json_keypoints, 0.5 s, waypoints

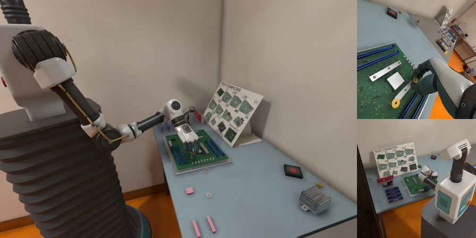R 421 -368 56, 0 -3 -100, -7 -100 3, 9, tips 16 35 124, 24 58 125, 6 58 125, -10 42 56, -22 42 51. Base. Camera -21 -825 510, 58 71 -41, 76 -65 -6
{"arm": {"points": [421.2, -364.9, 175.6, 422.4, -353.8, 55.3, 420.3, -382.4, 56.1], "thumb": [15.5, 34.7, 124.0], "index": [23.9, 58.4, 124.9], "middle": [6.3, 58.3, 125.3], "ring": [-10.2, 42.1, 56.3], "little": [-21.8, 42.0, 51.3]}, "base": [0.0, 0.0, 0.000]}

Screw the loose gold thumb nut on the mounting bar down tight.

{"arm": {"points": [421.5, -365.0, 176.2, 421.9, -350.5, 55.6, 420.3, -388.5, 57.0], "thumb": [15.6, 29.2, 124.2], "index": [24.2, 63.5, 124.7], "middle": [6.4, 63.5, 125.6], "ring": [-10.1, 41.7, 57.0], "little": [-21.1, 41.2, 52.0]}}
